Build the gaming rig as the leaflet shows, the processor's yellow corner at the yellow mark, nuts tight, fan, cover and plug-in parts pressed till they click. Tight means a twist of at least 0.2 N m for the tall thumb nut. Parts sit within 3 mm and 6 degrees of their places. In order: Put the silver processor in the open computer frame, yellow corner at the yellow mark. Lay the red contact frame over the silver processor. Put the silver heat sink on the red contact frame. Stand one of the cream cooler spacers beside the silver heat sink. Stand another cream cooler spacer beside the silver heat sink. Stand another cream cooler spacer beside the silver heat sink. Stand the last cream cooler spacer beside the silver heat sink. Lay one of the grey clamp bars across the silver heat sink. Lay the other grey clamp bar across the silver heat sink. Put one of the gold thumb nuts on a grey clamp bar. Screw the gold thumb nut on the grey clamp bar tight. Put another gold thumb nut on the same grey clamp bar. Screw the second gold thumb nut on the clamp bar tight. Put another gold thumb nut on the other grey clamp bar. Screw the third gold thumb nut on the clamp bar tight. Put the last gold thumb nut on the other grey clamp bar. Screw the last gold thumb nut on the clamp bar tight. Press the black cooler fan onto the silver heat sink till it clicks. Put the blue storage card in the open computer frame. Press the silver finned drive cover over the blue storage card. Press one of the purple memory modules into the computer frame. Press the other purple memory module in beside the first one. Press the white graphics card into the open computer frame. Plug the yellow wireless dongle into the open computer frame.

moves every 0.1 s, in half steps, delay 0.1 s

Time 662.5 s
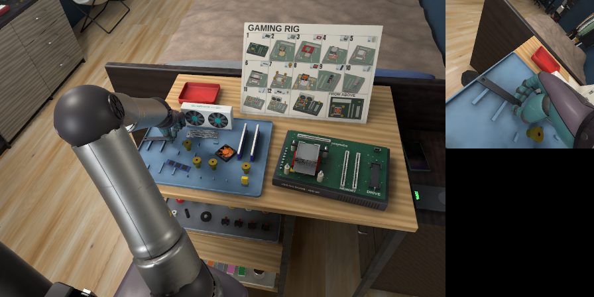C547 R441688439500600500502500600011t515534624i523560625m506560625r490540561l479540556e442580343

R501480497
Rm500492497r500501497l500501498
R501490497
hold
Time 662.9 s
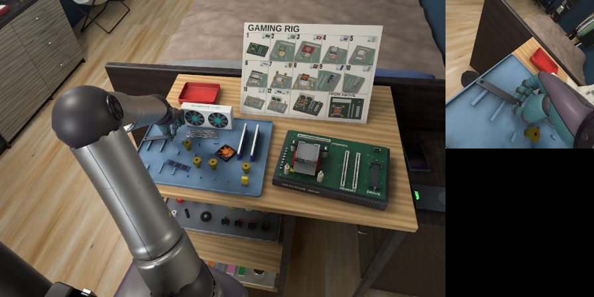C547 R441685439500600500502500600011t515534624i524560625m506560625r490540558l479540553e442579342

Rr499501499l500501498
hold
hold
R503496498r500502499
R505494497
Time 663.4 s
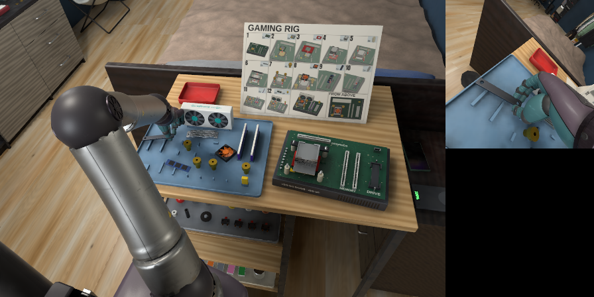C547 R441685439500600500502500600011t515534624i524560625m506560625r490542556l478542551e442579342

R510492497
R509492495
R510492497
R507492496e495500496
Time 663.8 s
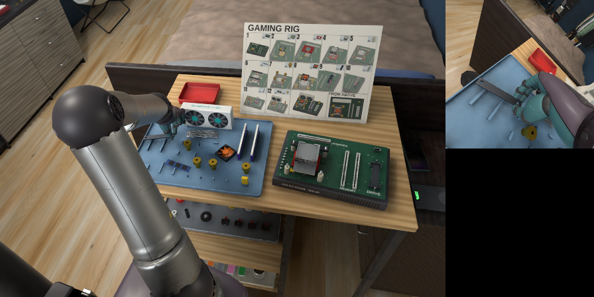C547 R442684439500600500502500600011t515534624i524560625m506560625r490543556l478542551e443579341

hold
hold
hold
hold
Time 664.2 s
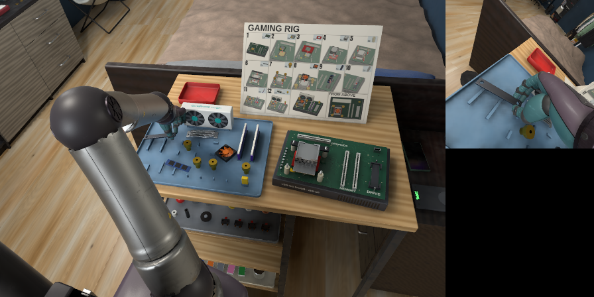C547 R443683439500600500502500600011t515534624i524560625m506560625r490543556l478542551e442579341

R503490498
R505482497
R509470495
R514462492501502502500
R524454485
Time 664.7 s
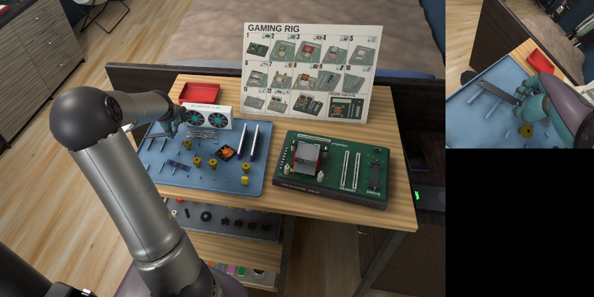C547 R443681439500600500502500600011t515534624i524560625m506560625r490543556l478542551e443578339

R536450478501504502500
R552448470501504502500
R567448464501506502500
R582452457501506502500
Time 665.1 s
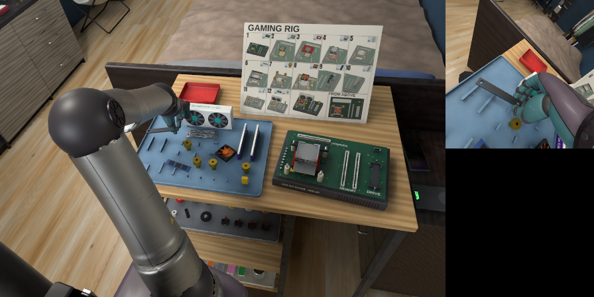C547 R448674436499600500504500600011t515534624i524560625m506560625r490543556l478542551e447574334

R590454452501508502500
R598460450501508502500
R599464447501508502500
R603468446501508502500
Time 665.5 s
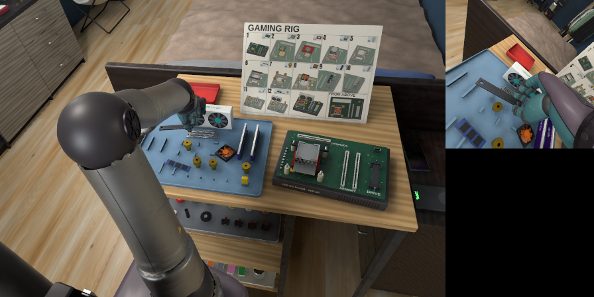C547 R462666429498600501508499600011t515534624i524560625m506560625r490543556l478542551e455570325

R603472446499508503500
R603476446499508503500
R602480445499508503500
R604482444501508502500
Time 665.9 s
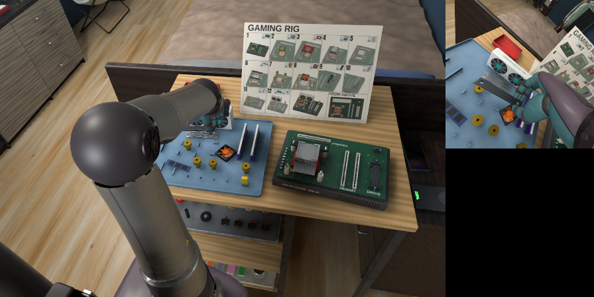C547 R479661420497600502513499599011t515534624i524560625m506560625r490543556l478542551e463568316

R604484444502510503500
R605484445502510503500
R605488445502510503500
R605490445501508502500
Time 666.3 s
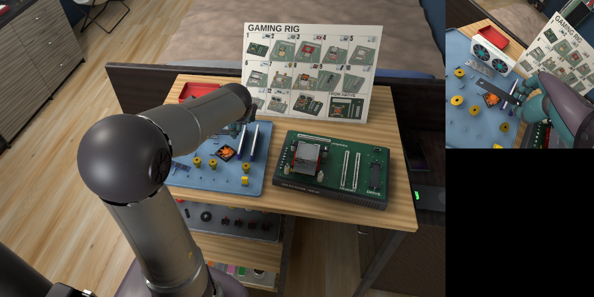C547 R497659411495600503518498598011t515534624i524560625m506560625r490543556l478542551e467567310

R607492444501508502500
R605494445501508502500
R607496444501508502500
R605500445501508502500
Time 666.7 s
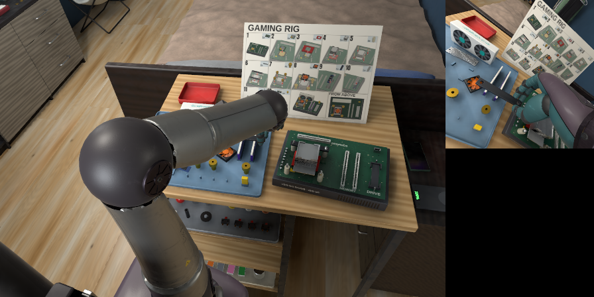C547 R514657402494600504523498597011t515534624i524560625m506560625r490543556l478542551e468567309

R605500445501510502500e501504551
R605504445501510502500
R602508445501510502500
R597512448503508501500
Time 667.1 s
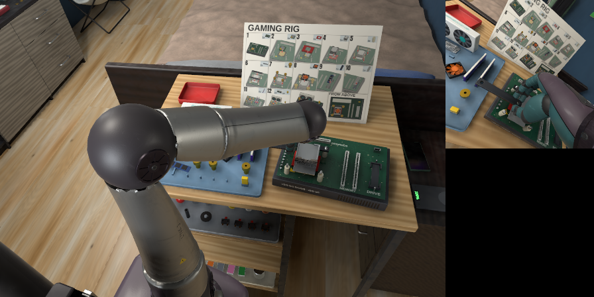C547 R532658393493600505528497596011t515534624i524560625m506560625r490543556l478542551e468568317

R590518452503508501500
R576526459501506502500
R560534468501504502500
R533538482
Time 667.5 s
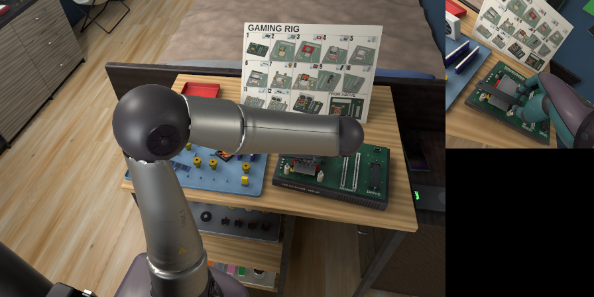C547 R547660386492600506532496595011t515534624i524560625m506560625r490543556l478542551e472570328

R509538495
R492534502
R489526502500502500500
R492514502
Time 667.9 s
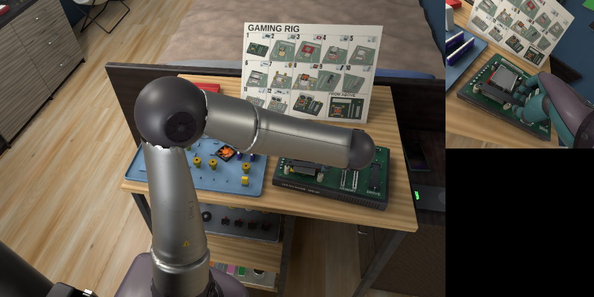C547 R551667384492599507533496594011t515534624i524560625m506560625r490543556l478542551e476572334

hold
hold
hold
R499500498504500502500
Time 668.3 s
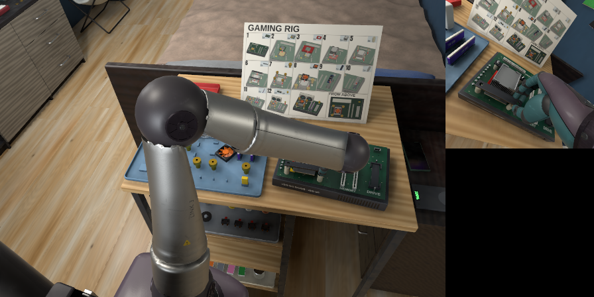C547 R550669384492599507534497594011t515534624i524560625m506560625r490543556l478542551e476572334

R499500498506502506500
R499502498507502507500
R497502499504502507500
hold
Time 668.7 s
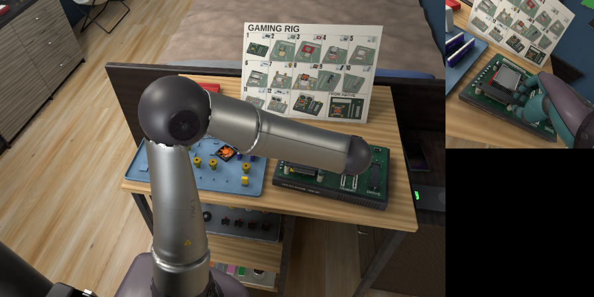C547 R550669384489599509534495594011t515534624i524560625m506560625r490543556l478542551e477572335

hold
hold
hold
hold
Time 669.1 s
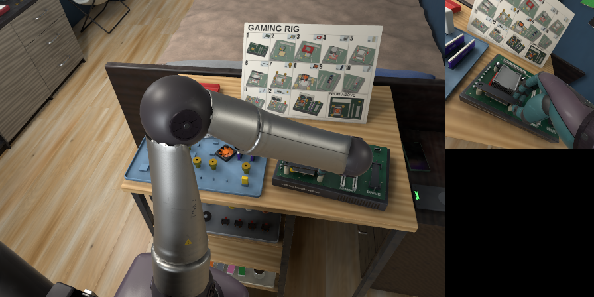C547 R549669385488599510535495594011t515534624i524560625m506560625r490543556l478542551e478573335

R502500499502500508500
R503500498502498515500e518514526
R503504498502498515500
R501506497
R501506497
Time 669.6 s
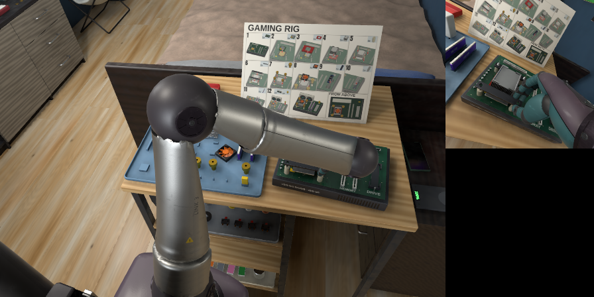C547 R550670385482598511534496594011t515534624i524560625m506560625r490543556l478542551e480574338

R499506498
R499508498
R499512498
R499514498
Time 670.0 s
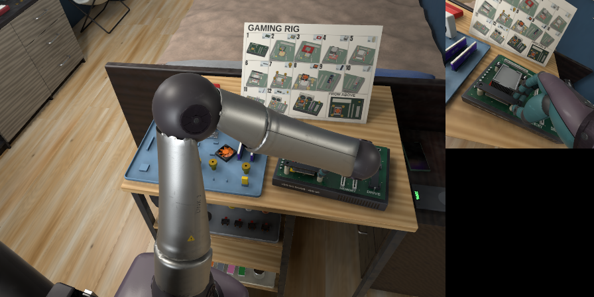C547 R550671385481598511534496594011t515534624i524560625m506560625r490543556l478542551e481575339

R499516498
hold
hold
hold
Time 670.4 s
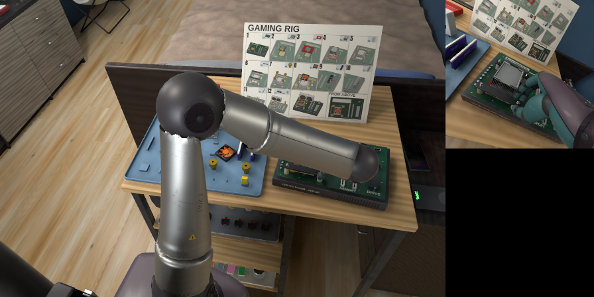C547 R550674385481598511534497594011t515534624i524560625m506560625r490543556l478542551e482575340

hold
Rt501508497i499495498m500495498
R501494497t500499500i500499500m500499500
R501482497t500498500i500502500m500502500
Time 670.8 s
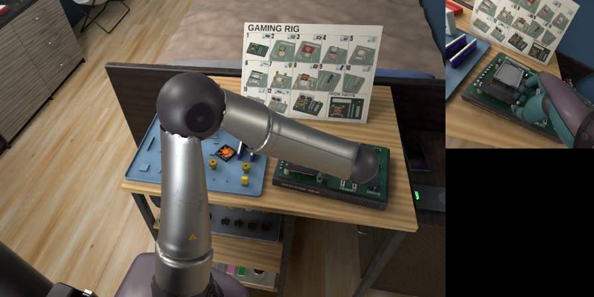C547 R550674385481598511534496594012t515533624i524560625m506560625r490543556l478542551e482575340

R501472497t500498500i500504500m500504500
R498472497i500503500
Rr500499501l500499501
Rt500499500i500501500m500501500r500499502
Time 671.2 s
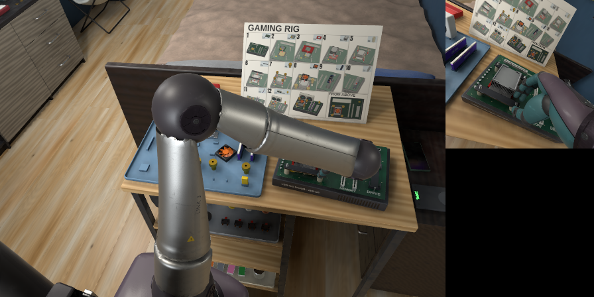C547 R550670385481598511534496594018t515531624i524563625m506564625r490543556l478542551e481574339

Rr500498506l501498505
hold
hold
R499478498t500492500i500509500m500508500r500500502l500500502
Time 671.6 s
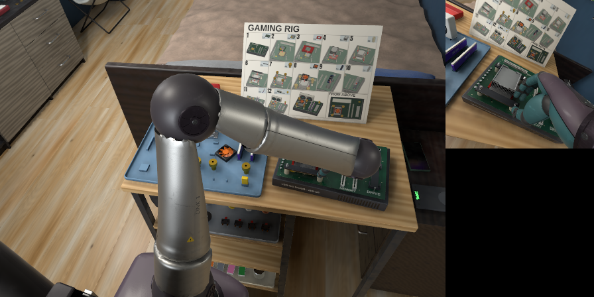C547 R550670385481598511534496594019t515530624i524564625m506564625r490541561l479540555e480574338

R497456499500502500500i500511500r500500502l500500502
R484432505499506498500i500511500r500500502l500499502
R466426509498514497500i500505500r500500502l501499502
R435444521496526493500i500499500r500500502l500500502
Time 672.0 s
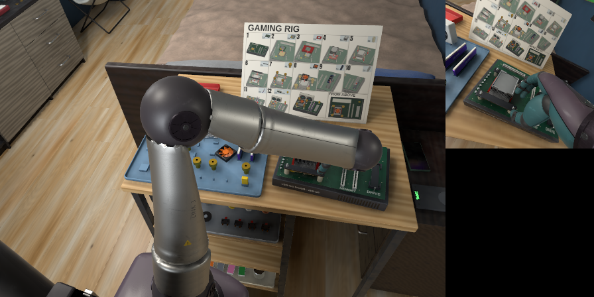C547 R548663385481598511536497593036t515523624i524575625m506572625r490541564l478539558e478573334

R413472527492538491500i500497500
R408496530492538491500i500497500r500499501l500500501
R419506528495534491500i500498500r500499501
R431508525496530493500
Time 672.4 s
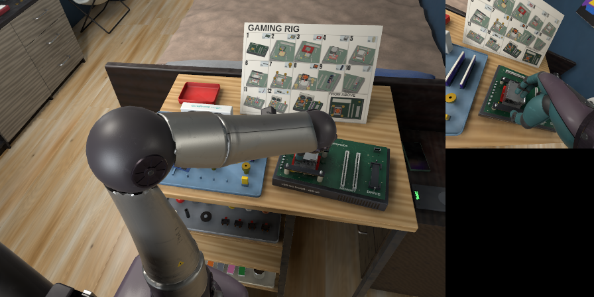C547 R535658389488599509553499585035t515522624i524573625m506572625r490540566l478539559e468568314

R436510525496528493500
R436512525494528494500
R436516525494528494500
R434520526494530494500
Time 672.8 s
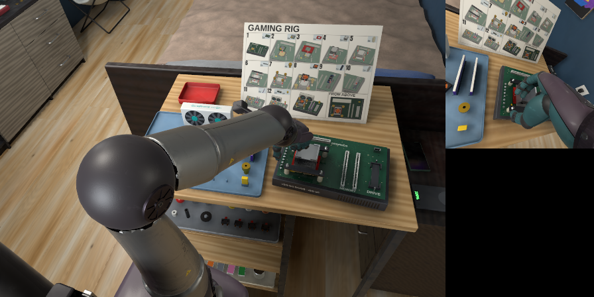C547 R524660394493599508566499575035t515522624i524572625m506572625r490540566l478539560e469567302

R427528526492534495500
R420536530491536494500
R417552532491538494500
R417570532491538494500
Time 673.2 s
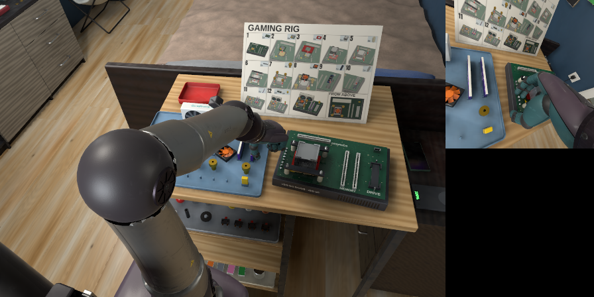C547 R512665398497600504579500561035t515522624i524572625m506572625r490540566l478539560e468567304

R431578526492532495500
R454574516495522499500
R479552508
R494528501
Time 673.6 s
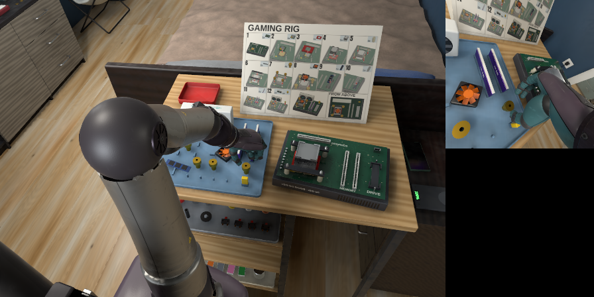C547 R501677403500600500588500547035t515522624i524572625m506572625r490540566l478539560e464568319

hold
hold
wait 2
R501508497
R501518497
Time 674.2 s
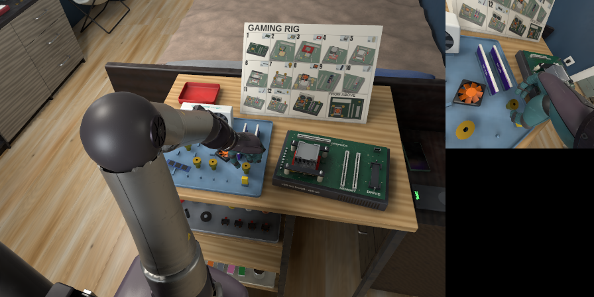C547 R501680403500600500589500546035t515522624i524572625m506572625r490540566l478539560e463569323

R500526496e484506524
R501524497
hold
R501506497
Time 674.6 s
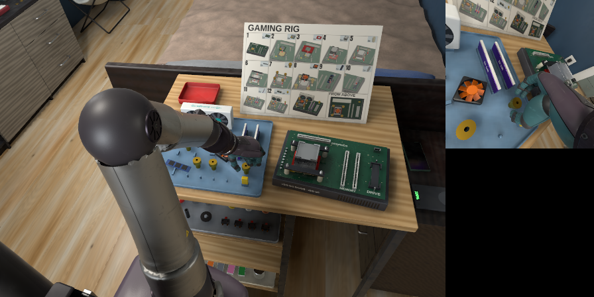C547 R500684403500600500589500546035t515522624i524572625m506572625r490540566l478539560e461570326

hold
R501500497
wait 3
Rt500504500i500496500m500495500
hold
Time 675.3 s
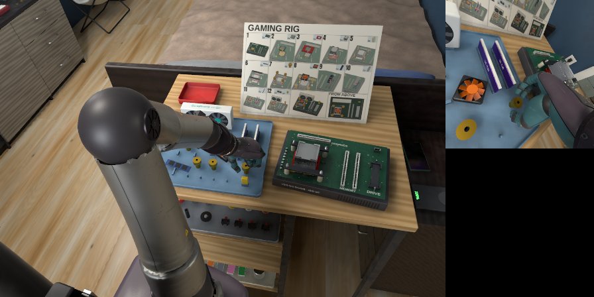C547 R501684403500600500589500546034t515522624i524572625m506572625r490540566l478539560e461570327

Ri500496500m500495500
Rt500503500i500496500m500495500
Ri500496500m500495500
Rt500503500i500496500m500495500
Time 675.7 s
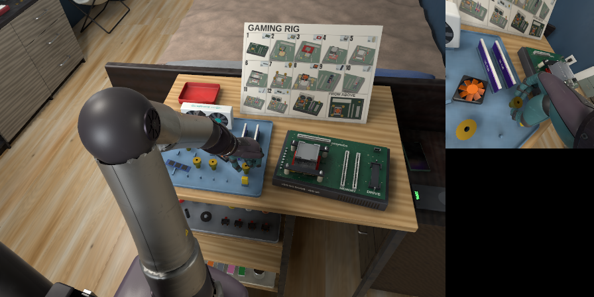C547 R501684403500600500589500546024t515527624i524566625m506565625r490540566l478539560e461570327

Rt500503500i500496500m500495500
Rt500499500i500496500m500500499
Ri500495500m500500499
Rt500501500i499500500m500498499
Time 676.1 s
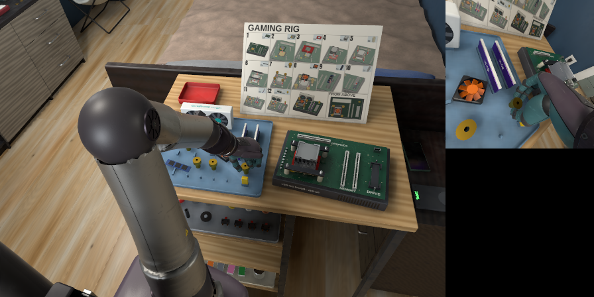C547 R501684403500600500589500546020t515527624i524562625m506563625r490540566l478539560e461570327

Rt501509498i499498499m500495499r500500499l501500499
Rt501513497i499496498m500493498r500500497l501500497
hold
R502494499t501511497m499493497r500500497l501500497
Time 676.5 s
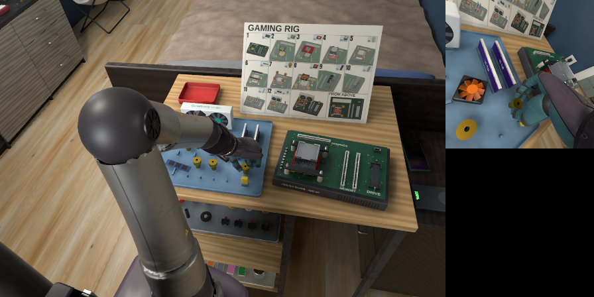C547 R501684403500600500589500546017t515529624i523560625m507562625r490540564l479539558e461570327

R502488499t501512497r500500497l501501497
R502482499
R501480497m500493497r500500497l500500498
Rr500500497l500500498
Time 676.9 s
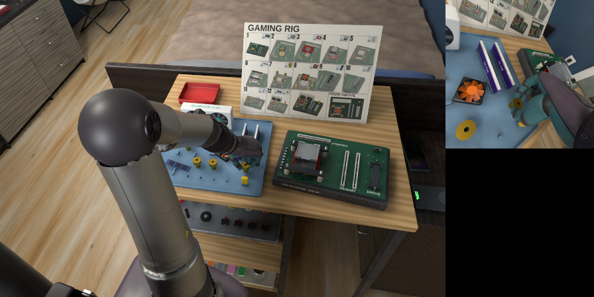C547 R501682403500600500589500546017t515529624i523560625m506561625r490540561l479540554e461570326

R501492497
hold
Rt500512497m500492497r500501498l500501499
Ri499495499
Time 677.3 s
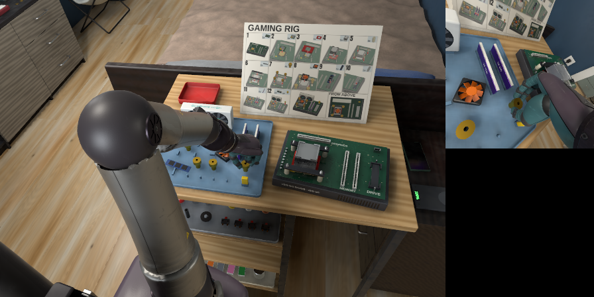C547 R501681403500600500589500546017t515529624i523560625m506561625r490540558l479540553e462569324

Rl500501499
R503488498t500513497r499501499l500501499
R507470496500498500500
R521444492500492500500m499491496r500502499
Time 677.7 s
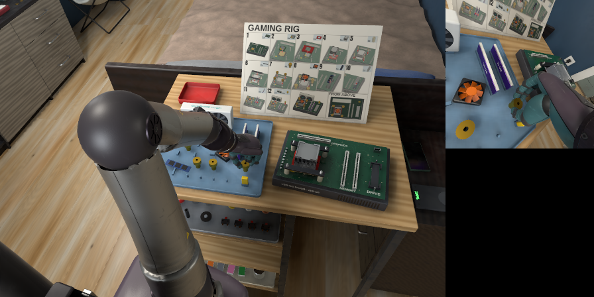C547 R501680403500600500589500546017t515529624i523560625m507561625r490541557l478541551e462569324

R543422483499484498500t501514496i499495498
R570412473497476499500
R593414464497468499500
R609428459497462499500t501515495r499501500
